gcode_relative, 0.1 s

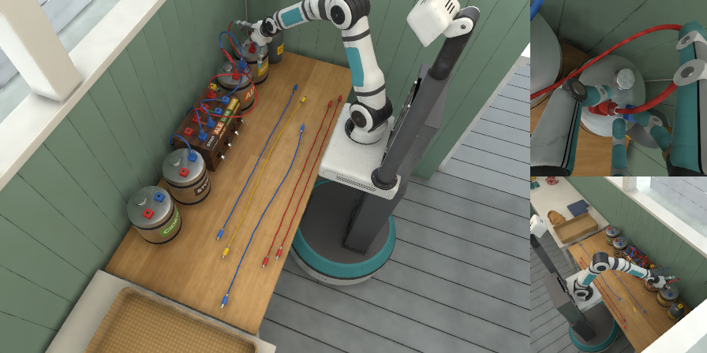R 660 -319 251, 58 -31 -75, -46 -89 1, 37, tips 0 -26 147, 98 -32 141, 15 22 146, -15 22 146, -114 -38 128. Base. Camera 65 958 1395, 20 -47 -86, -92 -38 0

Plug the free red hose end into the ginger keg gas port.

G91 G1 X0.3 Y-0.2 Z1.2 A3.1 B5.5 C0.2 S36.7
